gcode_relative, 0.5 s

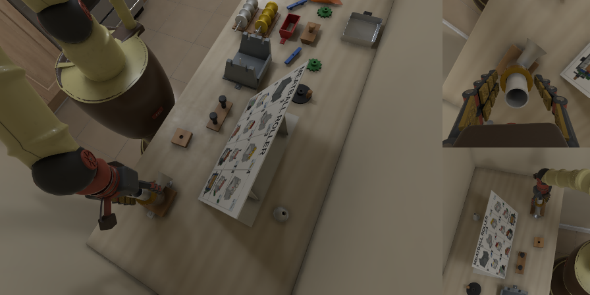R 483 -248 122, 0 0 -100, 65 76 0, 68. Base. Camera 755 -143 698, -29 22 -93, 79 61 -10

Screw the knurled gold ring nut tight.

G91 G1 X0.8 Y-0.1 Z0.4 A0.0 B0.0 C0.2 S28.2
